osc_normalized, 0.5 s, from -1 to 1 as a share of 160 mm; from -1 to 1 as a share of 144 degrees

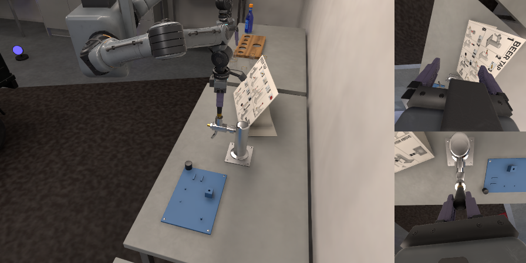R 488 -183 283, 0 0 -100, -11 -99 0, 27. L 544 264 353, 12 -11 -99, 99 4 11, 94. Base. Camera 415 -1165 942, -2 76 -64, 100 2 -1

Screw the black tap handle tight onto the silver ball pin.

[0.003, 0.002, -0.002, 0.001, 0.001, -0.446, 1.00, 0.000, 0.000, 0.000, 0.000, 0.000, 0.000, -1.00, 0.000, 0.000, 0.000]
